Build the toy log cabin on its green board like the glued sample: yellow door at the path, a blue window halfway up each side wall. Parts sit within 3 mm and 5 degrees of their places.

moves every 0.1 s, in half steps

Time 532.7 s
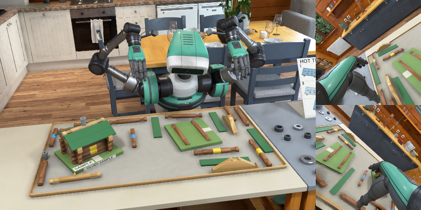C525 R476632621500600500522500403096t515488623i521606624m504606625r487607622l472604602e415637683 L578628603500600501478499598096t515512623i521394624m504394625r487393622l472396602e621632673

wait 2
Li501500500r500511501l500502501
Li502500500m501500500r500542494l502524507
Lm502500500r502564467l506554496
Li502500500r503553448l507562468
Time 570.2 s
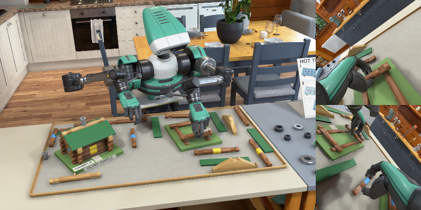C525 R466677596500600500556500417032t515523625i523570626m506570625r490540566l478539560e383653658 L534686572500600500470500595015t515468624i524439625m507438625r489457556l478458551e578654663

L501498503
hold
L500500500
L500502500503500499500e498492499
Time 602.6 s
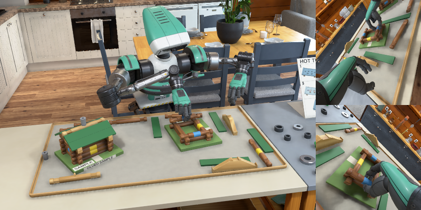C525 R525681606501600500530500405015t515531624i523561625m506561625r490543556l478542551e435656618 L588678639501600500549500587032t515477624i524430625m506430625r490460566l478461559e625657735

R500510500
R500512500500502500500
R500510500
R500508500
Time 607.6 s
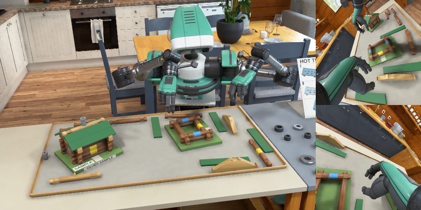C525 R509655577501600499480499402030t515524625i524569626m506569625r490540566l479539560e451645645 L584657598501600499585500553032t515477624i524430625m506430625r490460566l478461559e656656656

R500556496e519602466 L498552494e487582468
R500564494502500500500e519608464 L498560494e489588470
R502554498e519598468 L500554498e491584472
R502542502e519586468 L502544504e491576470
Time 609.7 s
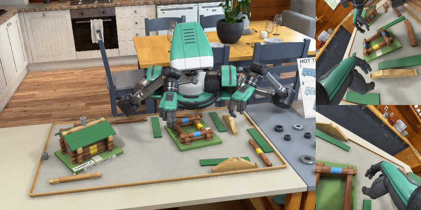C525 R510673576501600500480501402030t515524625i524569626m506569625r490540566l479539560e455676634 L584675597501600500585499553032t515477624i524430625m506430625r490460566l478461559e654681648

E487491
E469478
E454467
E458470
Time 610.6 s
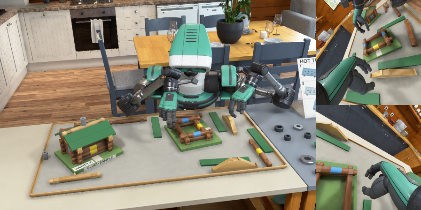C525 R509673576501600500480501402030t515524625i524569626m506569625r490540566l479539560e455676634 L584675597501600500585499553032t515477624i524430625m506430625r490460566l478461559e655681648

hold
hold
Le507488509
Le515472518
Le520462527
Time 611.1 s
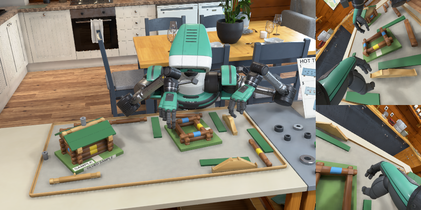C525 R509673576501600500480501402030t515524625i524569626m506569625r490540566l479539560e455676634 L584675597501600500585499553032t515477624i524430625m506430625r490460566l478461559e656678650

Le518462528
Le514464524
Le511472521
L500498500e509472519
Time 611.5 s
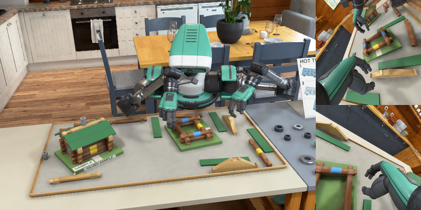C525 R509673576501600500480501402030t515524625i524569626m506569625r490540566l479539560e456676634 L584675597501600500585499553032t515477624i524430625m506430625r490460566l478461559e659671654

Le506472515
Le506474515
Le508478515
Le506478513
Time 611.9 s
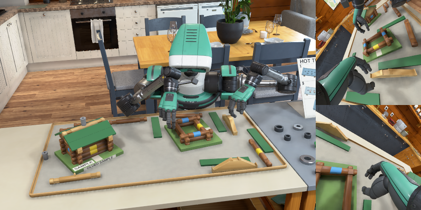C525 R509673576501600500480501402030t515524625i524569626m506569625r490540566l479539560e455676635 L584675597501600500585499553032t515477624i524430625m506430625r490460566l478461559e660666658

Re498498500 Le504478516
Le502478516
Le502484512
Le502484512
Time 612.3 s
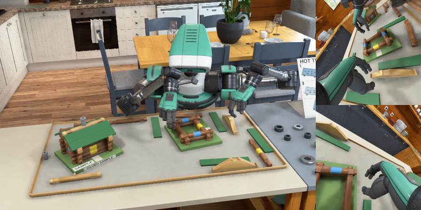C525 R509673576501600500480501402030t515524625i524569626m506569625r490540566l479539560e455676635 L584675597501600500585499553032t515477624i524430625m506430625r490460566l478461559e661661660

hold
hold
hold
hold
R500482502e498482500 L500480500
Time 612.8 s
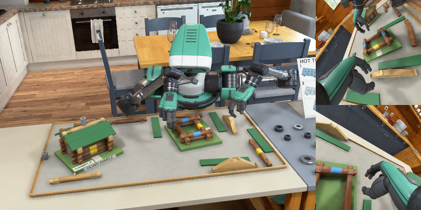C525 R509673576501600500480501402030t515524625i524569626m506569625r490540566l479539560e455676634 L584675597501600500585499553032t515477624i524430625m506430625r490460566l478461559e661660661

R494462503e492462503 L501464494500502500500
R469450507502498500500e472450516 L507466469500508500500
R441454513504494499500t500502500i500498500m500498500e448450530 L517482437500516500500t500497500i500502500m500503500e478488459
R414460519506492497500t500505499i500496499m500498499l500500499e426452548 L521504410500522500500t501495499m500502499
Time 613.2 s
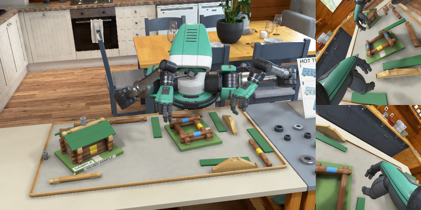C525 R504665578501600502482502402030t515524625i524569626m506569625r490540566l479539560e450667638 L586669591501600500588499548032t515476624i524430625m506430625r490460566l478461559e658657656

R398470524508490497500t500502500i500498500m500498500l500501500e416458561 L524522393500524500500t500498500m500502500
R393468527508490499500e422458569 L526528391500524500500t500495499i499502499m500502499
R391472529508490499500i500501500e430462571 L526534393500524500500t501491498i499505499m500505499r500500497l501499498
R391474529508490499500e443478563 L526540393500524498500t500499500i500501500m500501500r500499500l501500500
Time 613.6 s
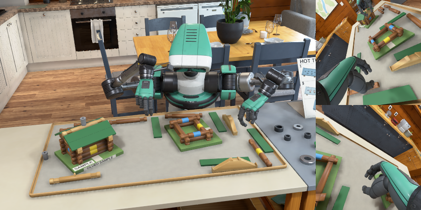C525 R483659583501600507490507401025t515527625i524567626m506567625r490540566l479540560e434658651 L591674569500600501595500532022t515470623i523433625m506434624r490460565l479461559e648656643

R391478527508490499500l500499500e455496551 L524544395500524498500t500504501m500499501r500500501
R392480525508488499500e464502544 L520542408498522498500l500500501
R391482527508488499500 L519540424498518500500
R391484529508490501500 L513536452498512500500i500499500
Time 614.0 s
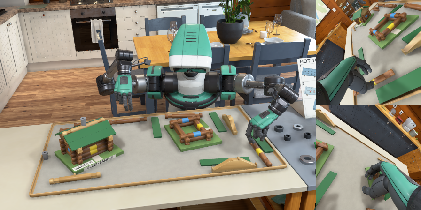C525 R460655588501599512498512401026t515526625i524567625m506567625r490540566l478539560e425658661 L595683549500600501599500517026t515474624i524433625m506433625r490460566l479461559e632657628

R391488529508490501500 L506532473
R393492529508488501500 L504518489498502498500
R393498529506488501500
R393512527506490501500
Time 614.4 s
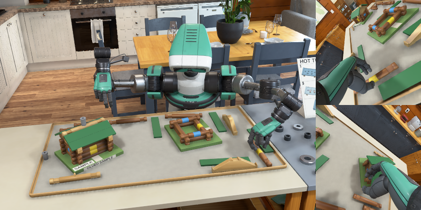C525 R437653594499598518506518402026t515526625i524567625m506567625r490540566l478539560e421659668 L596688546500600501599500514027t515474624i524432625m506433625r490460566l479461559e627658626

R395526526509490503500
R402546523509490503500e481514535 L500500500
R414562521506492501500
R430580519504494501500
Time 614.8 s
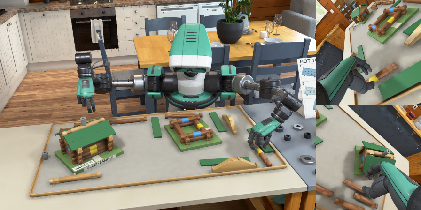C525 R417662599497597523512523403026t515526625i524567625m506567625r490540566l478539560e417662675 L596688546500600501599500514027t515474624i524432625m506433625r490460566l479461559e627658626

R446592514504494501500
R463590510
R477580508
R488562504
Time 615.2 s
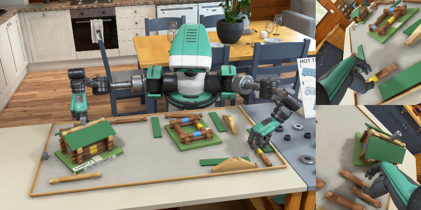C525 R408680601496597525514525404026t515526625i524567625m506567625r490540566l478539560e414669683 L596688546500600501599500514027t515474624i524432625m506433625r490460566l479461559e627658626

R494542503500498500500
R498522502
R500506500500500500500
hold
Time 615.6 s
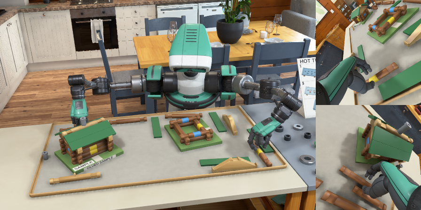C525 R407686601496597525515525404026t515526625i524567625m506567625r490540566l478539560e413671686 L596688546500600501599500514027t515474624i524432625m506433625r490460566l479461559e627658626

hold
R492502499 L500512500
R484508498 L500526500
R486514500 L502530500
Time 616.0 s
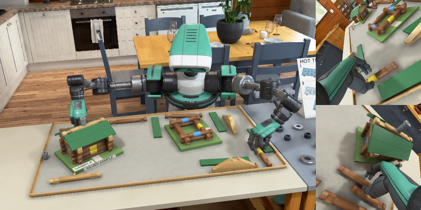C525 R406686601496597525515525404026t515526625i524567625m506567625r490540566l478539560e413671686 L596689546500600501599500514027t515474624i524432625m506433625r490460566l479461559e628660626

R494518501 L502522500t500497500i500502500m500503500
R498520500 L502514502500498498500t500495500i500504500m500505500
R500520502t500504500i500498500m500497500 L503508504t500495500m500505500
R501516504t500506500i500495500m500495500 L502502502500500500500t500495500i500504500m500505500
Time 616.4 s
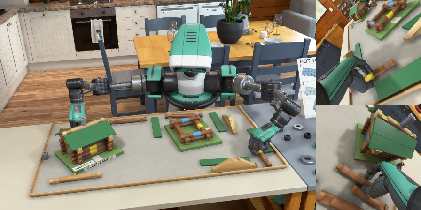C525 R405690601496597525515525404026t515526625i524567625m506567625r490540566l478539560e413672687 L597694546501600501599499515021t515471624i524435625m506436625r490460566l479461559e630661626

R501510504m500495500 L502500500t500496500i500504500m500501500
R499510504t500499500i500495500m500495500 Lt500501500
R498508502t501499500i500499500m500499500 Lt500496499i500501500m500503499
Rt501508498i500497499m500497499r500500499l501501499 Lt501489497i499503499m500507498r500499498l500500499
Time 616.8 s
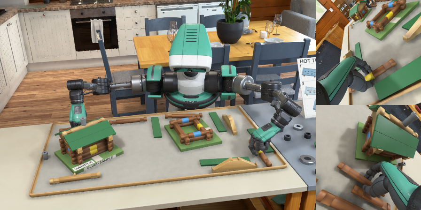C525 R405692601496597525515525404019t515529625i524562626m506562626r490540566l478539560e413672688 L597694546501600501599499515018t515470625i524438625m506437626r490460566l479461559e630661626

Rt501512497r500500497l501501498 Lt501482494i499506497m499509496r500500497l500500497
Rt501513496i499497499m500497498l501500497 Lt502480493i499508497m499510496
Rt501513496i499496499m500496498r500500497l500500497 Lr500500497
Rt501513497i499495499m499494498r500500497 Lt501482494r500500497l501499498
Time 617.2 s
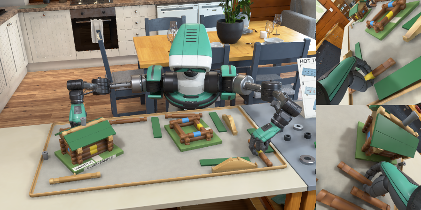C525 R405692602496597525515525404017t515531624i524563625m507563625r490540563l479539557e413672688 L597694546501600501599499515015t516468624i524438625m506438625r490460563l479461557e630661626

R500500498t501514496i499494498l500500498 Ll501499498
R501498496t501515496m499493498r500500497l501501498 Li498509498r500500497l501499498
R501498494t502516495i499493498m500493497l501501498 Ll500500498
R501498494t501512497i499495499m500494498
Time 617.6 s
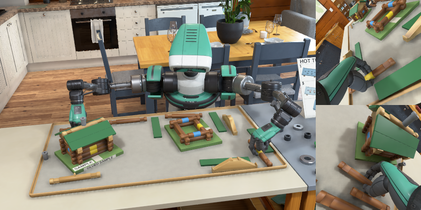C525 R405692601496597525515525404016t515532624i523563625m506563626r490540560l479540555e413672687 L597694546501600501599499515015t515468624i524438625m506438625r490460560l479460554e630661626

R501498496t500504499i500498499m500498499r500500501l500499500 Lr500499497l500500498
R502500498t500499500i500501500m500501500l500499501
R500500500t500498500m500501500
Rt500498500i500502500m500502500l500500501 Lr499499499l500499499
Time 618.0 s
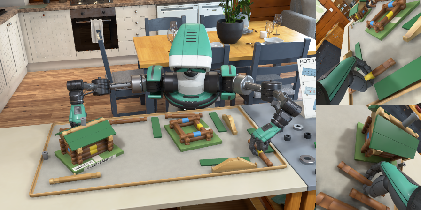C525 R405692600496597525515525404019t515530624i524564625m506564626r490540561l479539555e413672687 L597694546501600501599499515015t515468624i523438625m506438625r491459557l479460552e630661626

Rt500498500i500503500m500503500
Rt500498500
Lr500499499l500499499
hold
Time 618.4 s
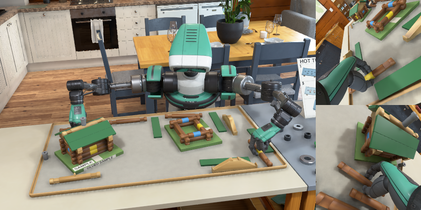C525 R405692600496597525515525404024t514527624i523566625m506567626r490540561l478539555e413672687 L597694546501600501599499515015t515468624i523438625m506438625r490458556l478458551e630661626

hold
R500500500498500500500
R498500502486500498500
R499500504473500496500i500502500
R499500508467500495500
